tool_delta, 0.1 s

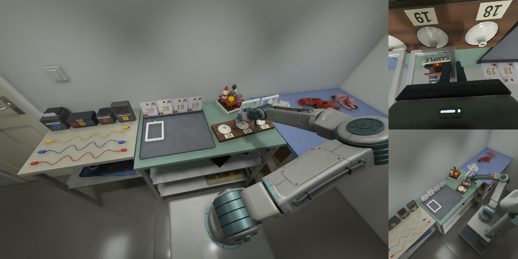R 300 592 644, -21 74 63, -95 0 -31, 13. Base. Camera 715, 0 74 67, 100 0 0

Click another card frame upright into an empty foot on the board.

R504500505500500500487 B500500500
